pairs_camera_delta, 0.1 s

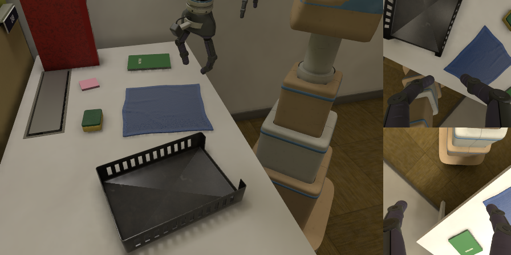R 238 -490 1191, 0 77 64, -50 55 -67, 126, tips 0 -74 146, 0 74 147. L 8 -166 751, -6 68 73, -78 -49 40, 42, tips 0 30 146, 0 -29 147. Camera 672, 0 -77 -64

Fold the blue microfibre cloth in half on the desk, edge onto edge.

R: position x=+0 y=+0 z=+0 rotation rx=+0.0 ry=+0.0 rz=+0.1 index index_x=+0 index_y=+0 index_z=+0 | L: position x=+10 y=+8 z=+10 rotation rx=+6.1 ry=-16.1 rz=-20.5 grip=+1 thumb thumb_x=+0 thumb_y=+0 thumb_z=+0 index index_x=+0 index_y=+0 index_z=+0
